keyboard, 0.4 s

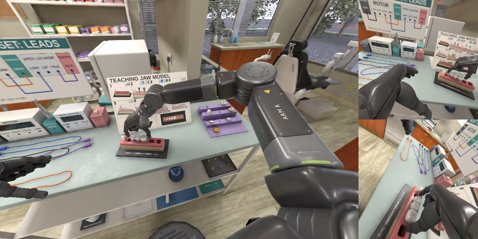R -179 418 359, 2 100 0, -100 2 7, 58, tips 15 -3 124, 15 96 125, 7 44 73, -10 41 63, -22 40 56. L -369 339 145, 58 71 41, 58 0 -81, 96, tips 15 12 123, 21 -106 124, 4 -106 125, -13 -107 122, -28 -104 102. Base. Head -21 39. Camera 511, 1 66 75, 100 -2 0

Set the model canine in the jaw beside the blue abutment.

R> r23 x1 ring 0 -2 2 little 0 0 1
